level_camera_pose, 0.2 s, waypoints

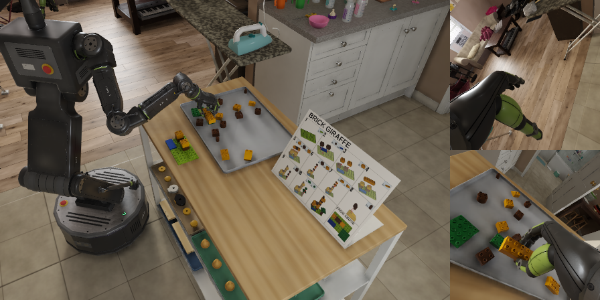R -77 970 1264, 1 100 -1, 91 -1 41, 25, tips 15 27 124, 24 67 125, 7 68 125, -10 42 57, -22 42 52. L -897 735 1792, 0 100 0, -20 0 -98, 96, tips 15 12 123, 21 -106 124, 4 -106 125, -13 -107 122, -28 -104 102. Base. Camera 1070, 0 69 73, 100 0 0
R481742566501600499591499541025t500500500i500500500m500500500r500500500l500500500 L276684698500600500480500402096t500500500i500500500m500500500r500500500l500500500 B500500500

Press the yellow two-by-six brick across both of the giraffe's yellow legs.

R469742555501600499590499543011t504531488i497483495m499485494r500501500l500500499
